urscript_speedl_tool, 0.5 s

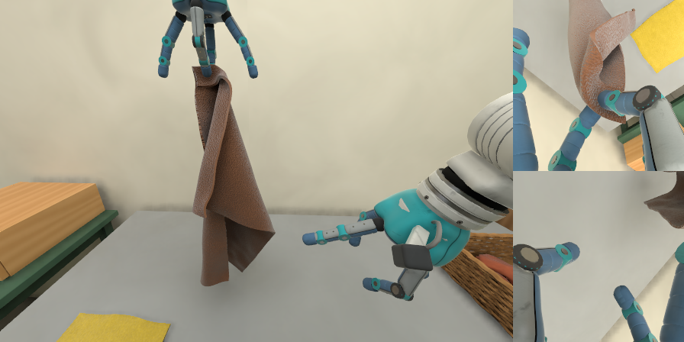R 157 221 201, -31 90 29, 11 -27 96, 47, tips 0 -31 123, 93 0 111, 0 30 123, -93 0 111. L -82 -40 350, -1 100 0, 0 0 -100, 0, tips 0 9 120, 76 0 122, 0 -5 118, -76 0 122. Base. Head 3 22. Camera 529, 0 37 93, 100 0 0

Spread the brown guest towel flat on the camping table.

speedl(in_tool([0.101, 0.012, 0.030, -0.35, 0.44, 0.29]), a=5) # right
rq_move(164) # right
set_thumb([0.000, 0.002, 0.000]) # right
set_index([-0.002, 0.000, 0.002]) # right
set_middle([0.000, -0.003, 0.000]) # right
set_ring([0.002, 0.000, 0.002]) # right
speedl(in_tool([0.000, 0.000, 0.000, 0.00, 0.00, 0.00]), a=5) # left
rq_move(255) # left
set_thumb([0.000, 0.000, 0.000]) # left
set_index([0.000, 0.000, 0.000]) # left
set_middle([0.000, 0.000, 0.000]) # left
set_ring([0.000, 0.000, 0.000]) # left
set_base([0.000, 0.000, 0.000])
set_head([0.00, 0.00])
